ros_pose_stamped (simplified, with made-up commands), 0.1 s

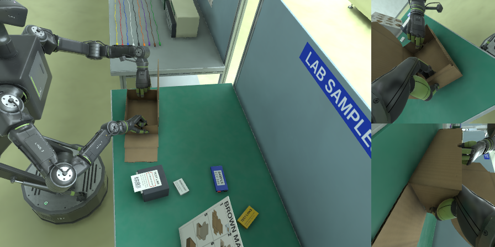R 541 -99 27, 77 -9 -63, 16 99 5, 0, tips 9 39 123, 24 50 125, 7 51 124, -10 43 56, -22 42 51. L 517 141 51, 1 0 -100, 3 100 0, 3, tips 17 -37 121, 23 -55 125, 4 -55 124, -10 -43 55, -22 -42 51. Base. Camera 531 -945 1117, 15 62 -77, 99 -12 10
right_pose: {position: {x: 0.5407, y: -0.0988, z: 0.0267}, orientation: {x: 0.083, y: 0.900, z: -0.012, w: 0.428}}
right_gripper: {position: 0.0000}
right_thumb: {thumb_x: 0.0089, thumb_y: 0.0395, thumb_z: 0.1234}
right_index: {index_x: 0.0237, index_y: 0.0496, index_z: 0.1255}
right_middle: {middle_x: 0.0065, middle_y: 0.0512, middle_z: 0.1239}
right_ring: {ring_x: -0.0098, ring_y: 0.0431, ring_z: 0.0561}
right_little: {little_x: -0.0216, little_y: 0.0418, little_z: 0.0506}
left_pose: {position: {x: 0.5165, y: 0.1405, z: 0.0515}, orientation: {x: 0.016, y: 1.000, z: 0.002, w: 0.005}}
left_gripper: {position: 0.0029}
left_thumb: {thumb_x: 0.0170, thumb_y: -0.0369, thumb_z: 0.1210}
left_index: {index_x: 0.0235, index_y: -0.0546, index_z: 0.1249}
left_middle: {middle_x: 0.0044, middle_y: -0.0551, middle_z: 0.1238}
left_ring: {ring_x: -0.0103, ring_y: -0.0427, ring_z: 0.0553}
left_little: {little_x: -0.0223, little_y: -0.0420, little_z: 0.0514}
base: {forward: 0.0000, left: 0.0000, turn_left: 0.000}

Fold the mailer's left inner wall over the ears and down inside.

right_pose: {position: {x: 0.5400, y: -0.1012, z: 0.0139}, orientation: {x: 0.080, y: 0.900, z: -0.019, w: 0.429}}
right_thumb: {thumb_x: 0.0211, thumb_y: 0.0817, thumb_z: 0.0976}
right_index: {index_x: 0.0167, index_y: 0.0275, index_z: 0.1137}
right_middle: {middle_x: 0.0044, middle_y: 0.0344, middle_z: 0.1130}
right_ring: {ring_x: -0.0100, ring_y: 0.0427, ring_z: 0.0560}
right_little: {little_x: -0.0212, little_y: 0.0418, little_z: 0.0505}
left_pose: {position: {x: 0.5162, y: 0.1411, z: 0.0476}, orientation: {x: 0.016, y: 1.000, z: 0.002, w: 0.000}}
left_gripper: {position: 0.0000}
left_thumb: {thumb_x: 0.0208, thumb_y: -0.0692, thumb_z: 0.1032}
left_index: {index_x: 0.0191, index_y: -0.0350, index_z: 0.1153}
left_middle: {middle_x: 0.0052, middle_y: -0.0391, middle_z: 0.1148}
left_ring: {ring_x: -0.0105, ring_y: -0.0428, ring_z: 0.0554}
left_little: {little_x: -0.0218, little_y: -0.0419, little_z: 0.0514}
base: {forward: 0.0001, left: 0.0000, turn_left: 0.000}
